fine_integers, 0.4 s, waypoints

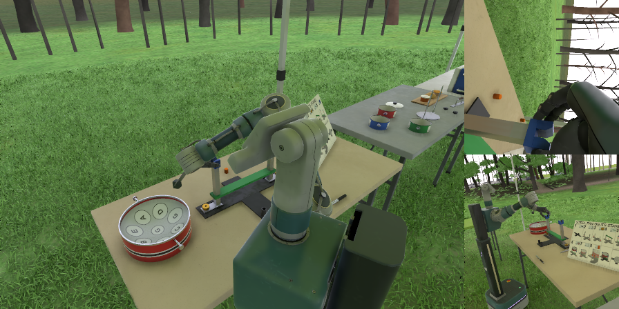R 483 -345 225, -27 -72 -64, 90 -42 9, 31, tips 7 23 123, 22 68 126, 4 70 126, -10 43 56, -22 42 51. Base. Camera -68 392 822, 45 -73 -52, -85 -52 -1
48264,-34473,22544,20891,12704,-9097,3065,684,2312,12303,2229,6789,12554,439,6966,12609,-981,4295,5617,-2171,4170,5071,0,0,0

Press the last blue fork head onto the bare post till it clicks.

48160,-34726,22803,20915,13322,-9621,1622,1988,6712,10326,2054,4307,11668,506,4370,11500,-991,4318,5609,-2135,4171,5064,17,12,0
